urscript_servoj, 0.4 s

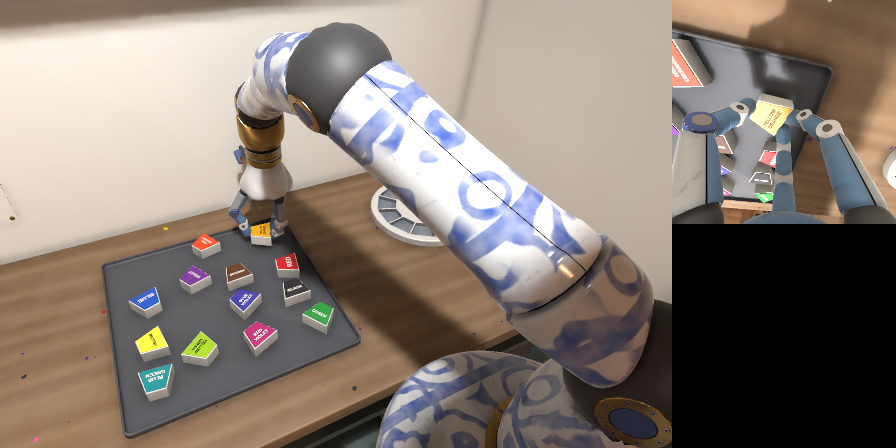R joints -29 58 -31 71 31 59 102, 627 117 844, 0 -1 -100, -31 -95 1, 29, tips 0 -44 148, 10 5 149, -10 5 149. Torso joints 524. Base. Camera -7 309 1385, 69 -36 -63, -45 -89 3
servoj([-0.5100, 1.0132, -0.5485, 1.2463, 0.5358, 1.0245, 1.7806])
rq_move(204)
set_thumb([0.000, -0.044, 0.148])
set_index([0.010, 0.005, 0.149])
set_middle([-0.010, 0.005, 0.149])
set_torso([0.524])
set_base([0.000, 0.000, 0.0000])

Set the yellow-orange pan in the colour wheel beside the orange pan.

servoj([-0.4756, 0.9571, -0.5525, 1.2698, 0.5091, 1.0502, 1.7053])
rq_move(230)
set_thumb([0.000, -0.033, 0.146])
set_index([0.007, -0.002, 0.146])
set_middle([-0.006, -0.002, 0.146])
set_base([0.000, 0.000, 0.0001])
